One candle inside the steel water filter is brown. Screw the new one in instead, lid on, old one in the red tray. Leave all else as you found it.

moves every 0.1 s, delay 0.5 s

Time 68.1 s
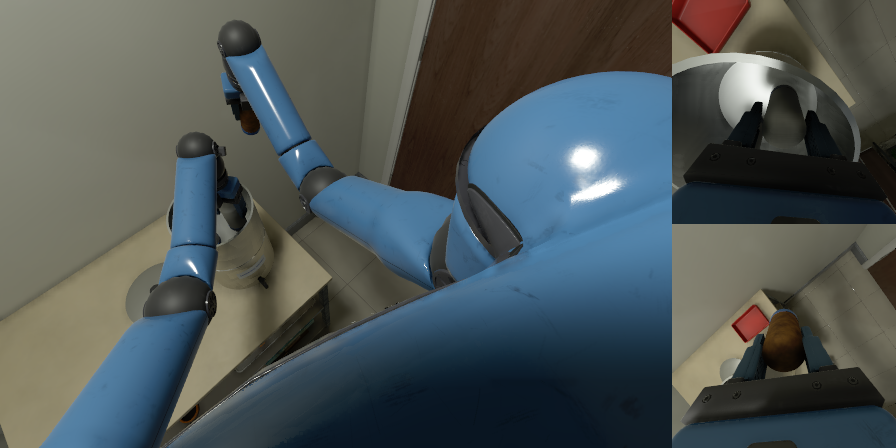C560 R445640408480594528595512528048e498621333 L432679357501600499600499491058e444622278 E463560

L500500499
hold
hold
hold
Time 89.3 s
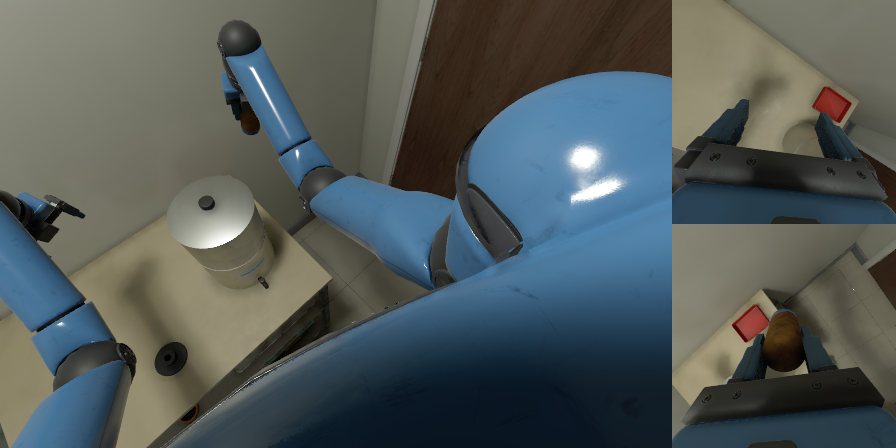C560 R446640408480594528595511529048e499622334 L355650325478594527542485589094e415632256 E463560

L495501496500500500500 B503485513
hold
B500501501
B500500502
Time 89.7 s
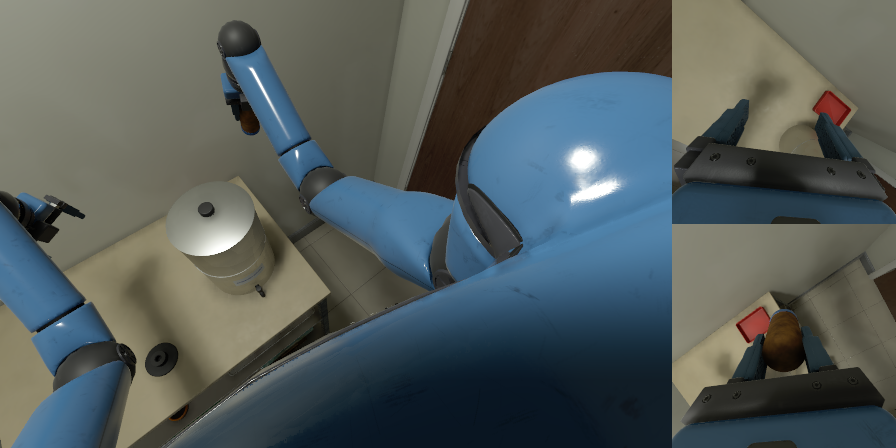C560 R445641407480594528595512528048e496621332 L354649324478594526543485589094e412632254 E463560

B501497502
B501495502
B501494503
B501494504
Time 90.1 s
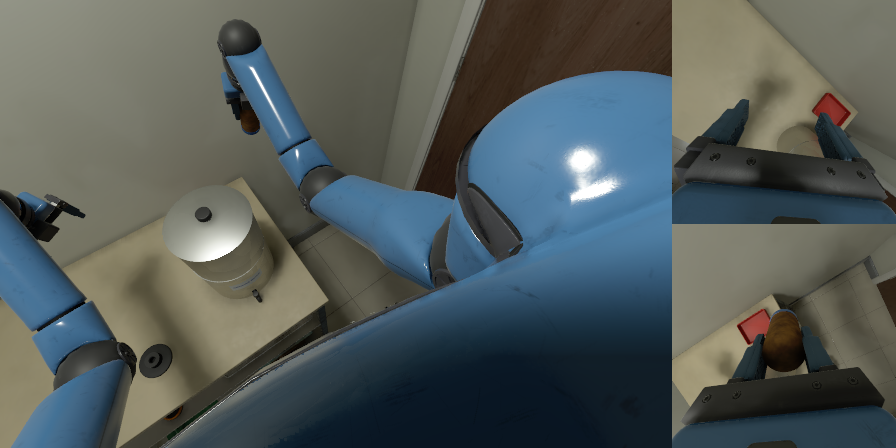C560 R446640408480594528595512529048e499621333 L354650324478594526543485589094e414632256 E463560

B502494505
B502494507
B501493507
B501492507
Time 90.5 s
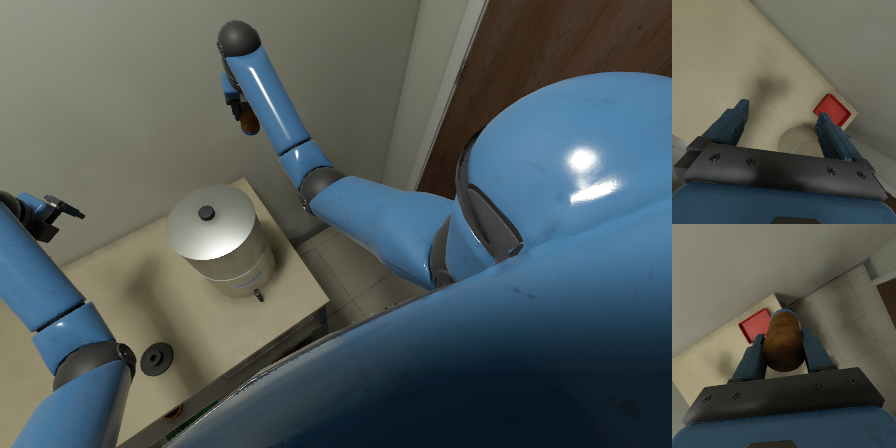C560 R445640408480594528595512528048e497621332 L354650324478594526543486589094e413632254 E463560

B502491507
B502491507
B502490508
B502490509
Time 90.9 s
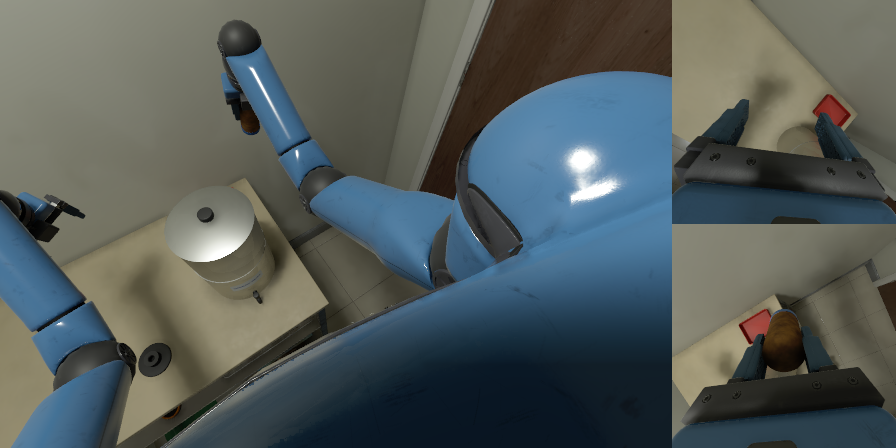C560 R446640408480594528595512528048e499621334 L355650324478594526543485589094e414632256 E463560

B502490509
B502491508
B502490509
B502490509
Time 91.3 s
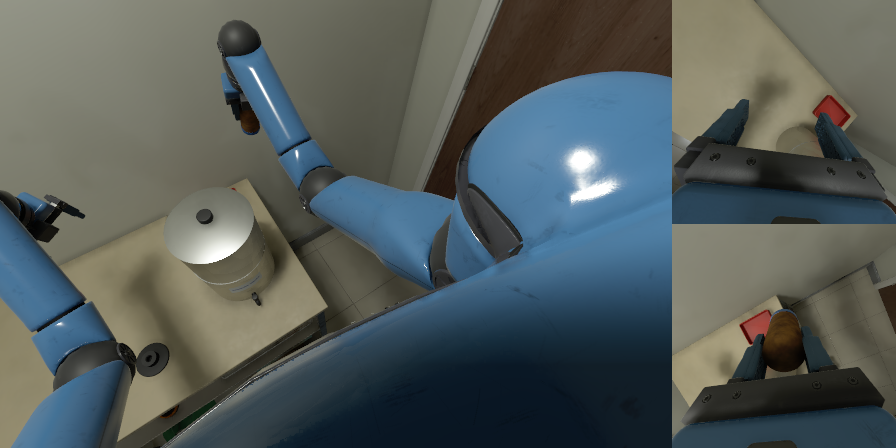C560 R445640408480594528595512528048e498621333 L354650324478594526543486589094e413632255 E463560

B503489509
B503490508
B502490508
B502491508
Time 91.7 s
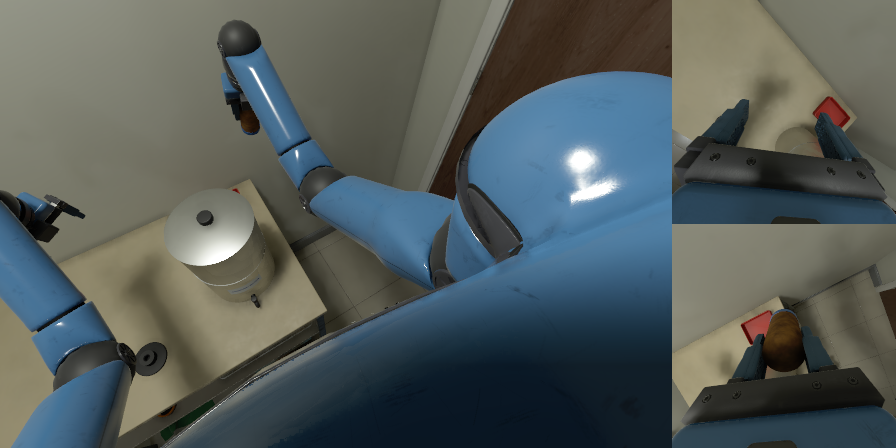C560 R446640408480594528595512528048e498621333 L354650324478594526543485589094e414632255 E463560

B502491508
B502491507
B501492507
B501493507
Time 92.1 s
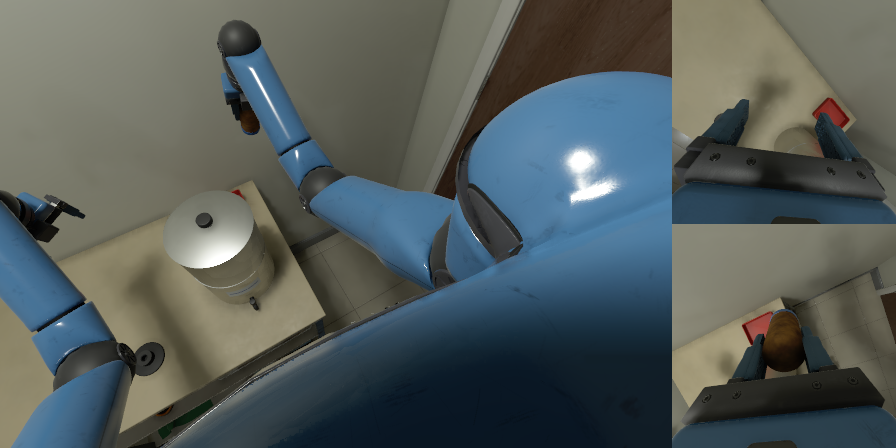C560 R445640408480594528595512528048e498621333 L354650324478594526543486589094e413632255 E463560

B501493506
B502493505
B501494505
B501496504
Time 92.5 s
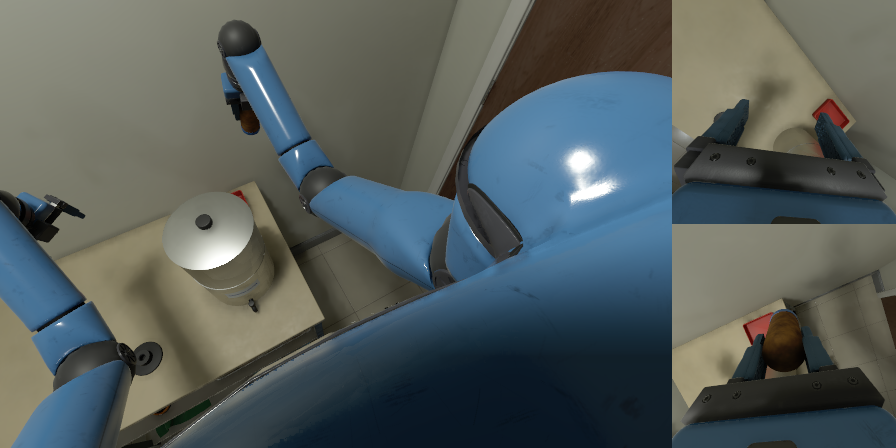C560 R445640408480594528595512528048e498621333 L354650324478594526543485589094e414632255 E463560

B501496503
B501497502
B500498502
hold
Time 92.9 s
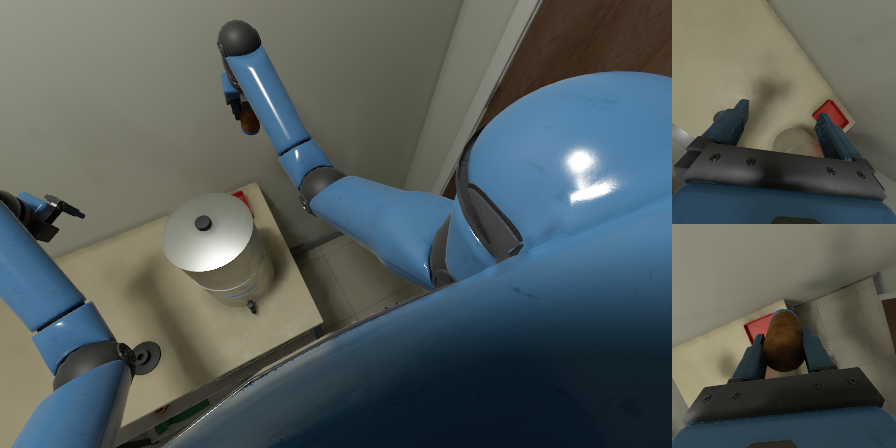C560 R445640408480594528595512528048e498621333 L354650324478594526543485589094e413632255 E463560

hold
hold
hold
hold
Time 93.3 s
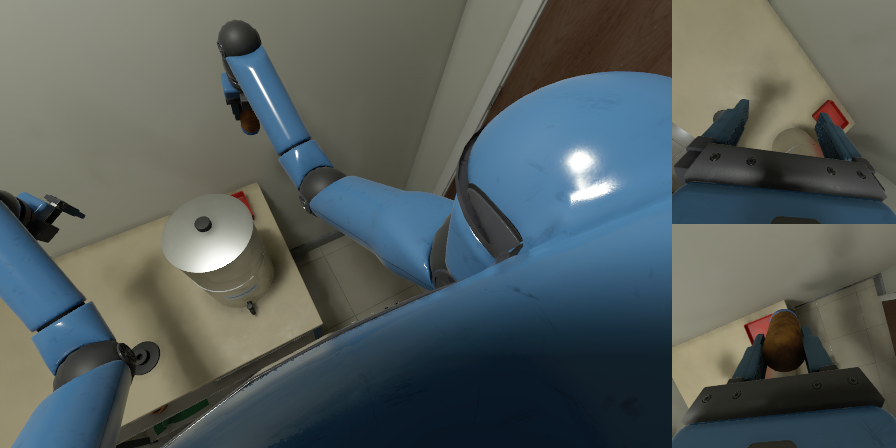C560 R445640408480594528595512528048e498621333 L354650324478594526543485589094e413632255 E463560

hold
hold
hold
hold
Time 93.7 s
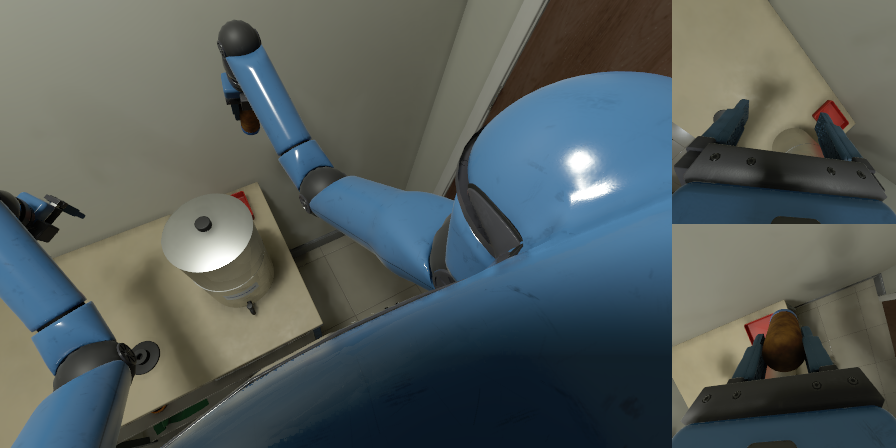C560 R445640408480594528595512528048e498621333 L354650324478594526543485589094e414632255 E463560

hold
hold
hold
hold
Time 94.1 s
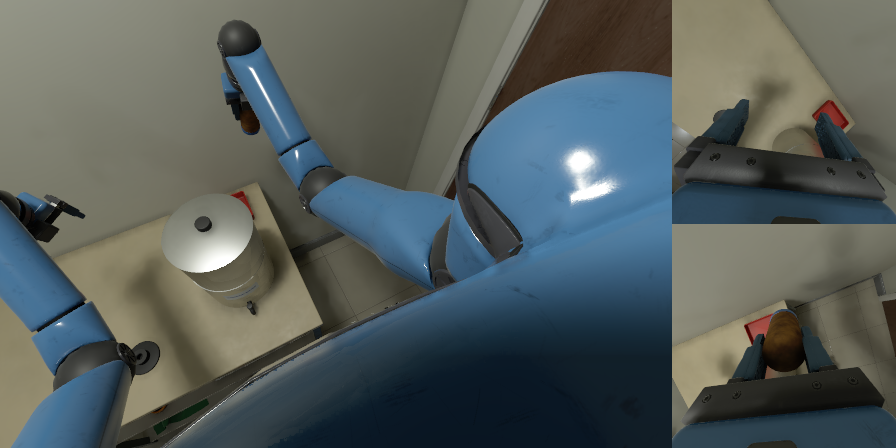C560 R445640408480594528595512528048e498621333 L354650324478594526543485589094e413632255 E463560

hold
hold
hold
hold
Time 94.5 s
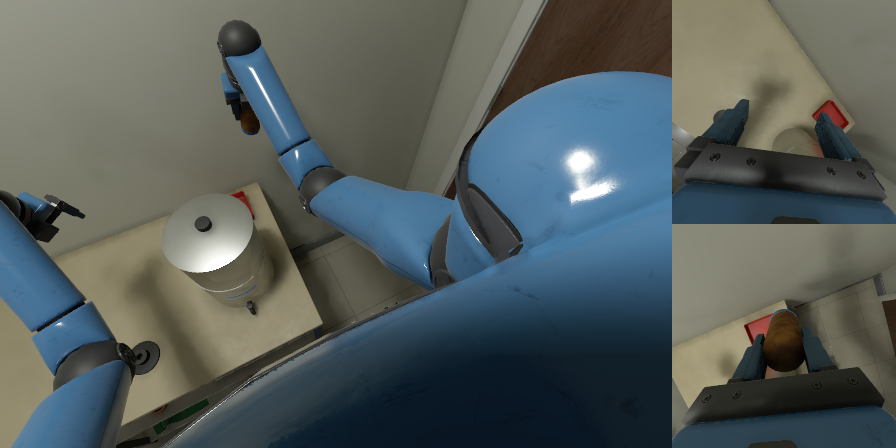C560 R445640408480594528595512528048e498621333 L354650324478594526543485589094e414632255 E463560

hold
hold
R500502499e500503500 L500503500e500503500
R500507499e500508500 L500507499e500508500
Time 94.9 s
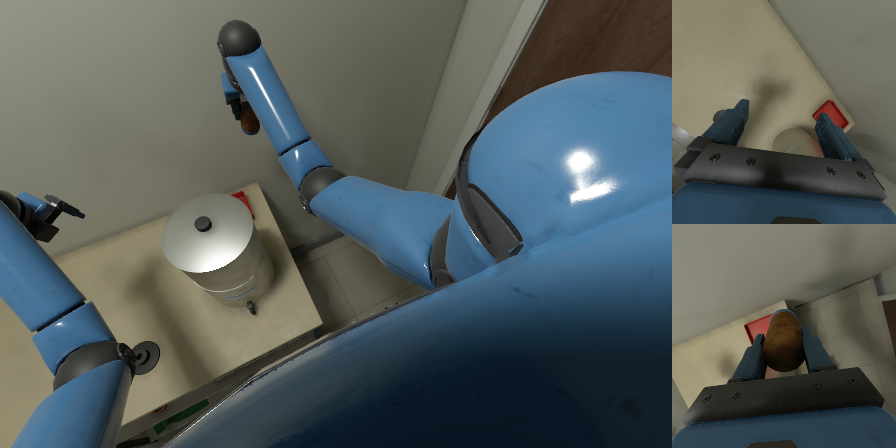C560 R445640408480594528595512528048e498621333 L354650324478594526543485589094e413632255 E463560

R500512500e500513500 L501512499e500513500
R500515500e500516500 L500516500e500517500
R501519500e500519500 L500520500e500519500
R501523500e501521499 L500523500e501521499
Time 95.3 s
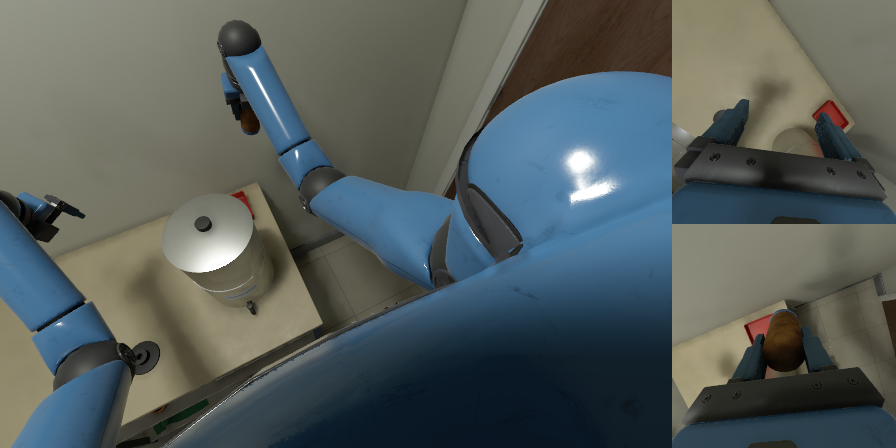C560 R445640408480594528595512528048e498621333 L354650324478594526543485589094e413632255 E463560

R500524499e501522499 L500524499e501521499
R500520499e500521500 L501521499e500521499
R500519499e500520500 L501520499e500521500
R500518500e500519500 L500519500e500520500
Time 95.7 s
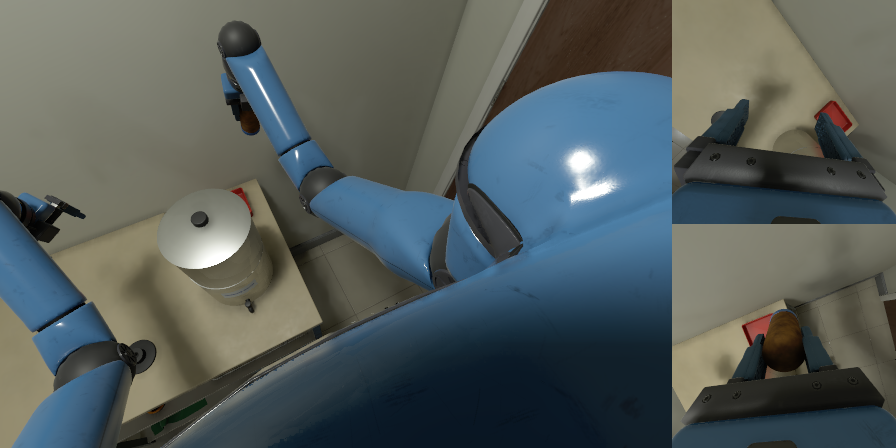C560 R445641408480594528595512528048e498622333 L354650324478594526543485589094e414632255 E463560

R501518500e500519500 L500519500e500519500
R501517500e500519500 L500518500e500519500
R500519499e500520500 L501519499e500520500
R500519499e500520500 L501519499e500520500
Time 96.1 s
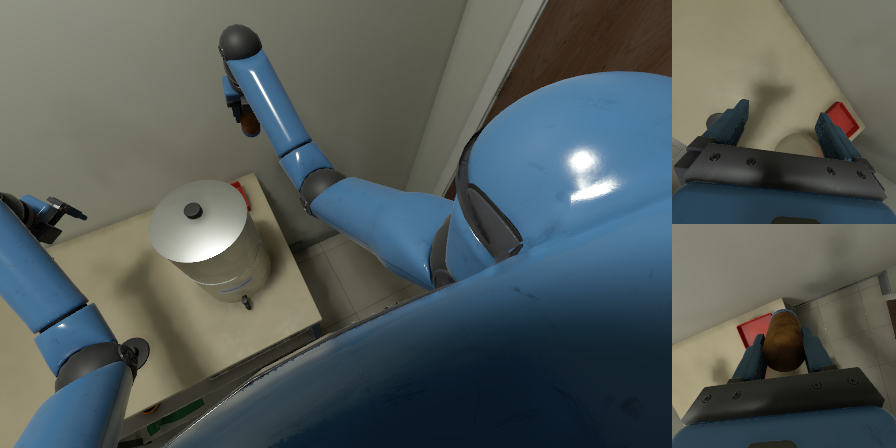C560 R445642408480594528595512528048e498622333 L354652324478594526543485589094e414632255 E463560

R500518499e500519500 L500518499e500519500
R500516500e500518500 L500517500e499518500
R500518500e500519500 L500519500e500519500
R501519499e500520500 L500519500e500520500
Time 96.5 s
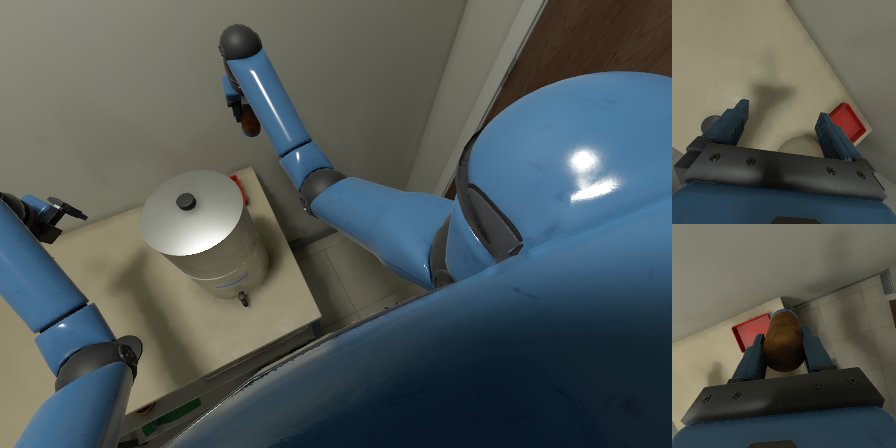C560 R445642408480594528595512528048e498622332 L354652324478594526543485589094e414632255 E463560

R501519499e500520500 L500519499e500520500
R500517500e500519500 L500518499e500520500
R500518500e500519501 L501519499e500520500
R500518499e500520500 L501519500e500520500
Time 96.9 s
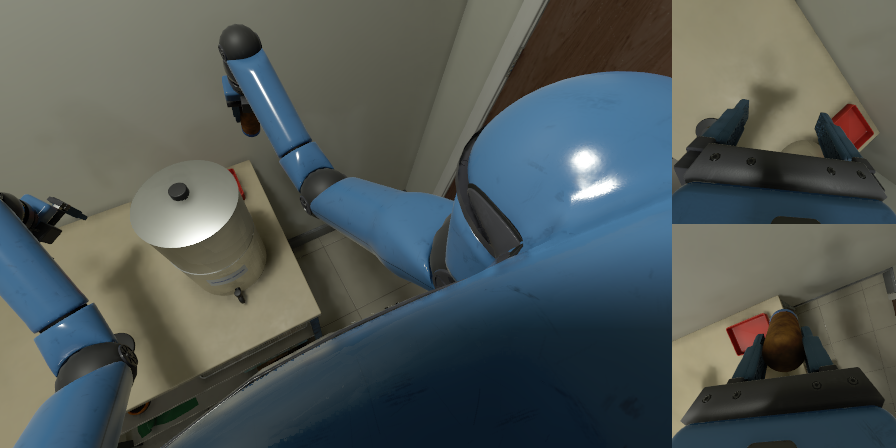C560 R445642408480594528595512528048e498622333 L354652324478594526543485589094e414632255 E463560

R500519499e500520500 L500520500e500520500
R500520500e500520500 L500520500e500520500
R501519500e500520500 L500519499e500520500
R501518499e500520500 L500518499e500520500
